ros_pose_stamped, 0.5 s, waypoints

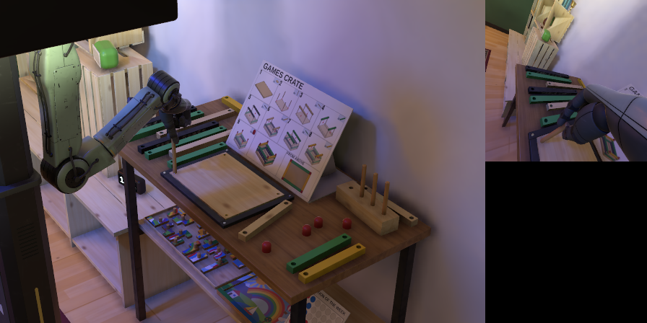R 444 123 144, 3 1 -100, 72 69 3, 0, tips 9 48 149, 31 63 150, 8 54 84, -14 51 75. Base. Camera -604 -1615 1289, 51 68 -52, 80 -60 0
pose: {position: {x: 0.4443, y: 0.1231, z: 0.1436}, orientation: {x: 0.392, y: 0.920, z: 0.009, w: 0.015}}
gripper: {position: 0.0000}
thumb: {thumb_x: 0.0093, thumb_y: 0.0485, thumb_z: 0.1486}
index: {index_x: 0.0312, index_y: 0.0634, index_z: 0.1501}
middle: {middle_x: 0.0081, middle_y: 0.0544, middle_z: 0.0836}
ring: {ring_x: -0.0136, ring_y: 0.0508, ring_z: 0.0747}
base: {forward: 0.0000, left: 0.0000, turn_left: 0.000}

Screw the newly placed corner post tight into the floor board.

pose: {position: {x: 0.4443, y: 0.1234, z: 0.1436}, orientation: {x: 0.392, y: 0.920, z: 0.009, w: 0.015}}
thumb: {thumb_x: 0.0200, thumb_y: 0.0525, thumb_z: 0.1467}
index: {index_x: 0.0255, index_y: 0.0602, index_z: 0.1486}
middle: {middle_x: 0.0081, middle_y: 0.0543, middle_z: 0.0837}
ring: {ring_x: -0.0135, ring_y: 0.0508, ring_z: 0.0739}
